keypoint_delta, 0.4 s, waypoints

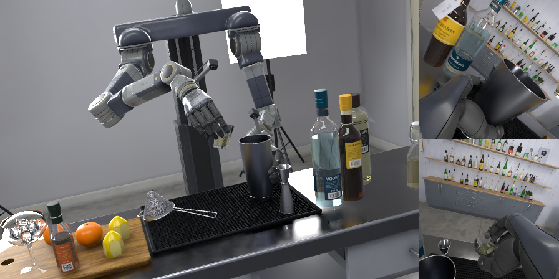R -8 307 1160, 46 85 -26, 2 -30 -95, 37, tips 15 21 124, 21 73 126, 4 72 126, -12 66 122, -28 68 109. L 72 456 1224, -59 26 -77, -79 0 61, 72, tips 15 -5 124, 21 -92 125, 4 -91 125, -12 -90 121, -27 -88 109. Camera 547, -4 27 96, 99 14 0

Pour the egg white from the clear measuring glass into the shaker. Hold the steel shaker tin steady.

R560495536456511471475512505t501516496i500489497m500494498r500499500l500500500 L500500500512500491489500509t500483500i499510501m500507499r500502500l500500500
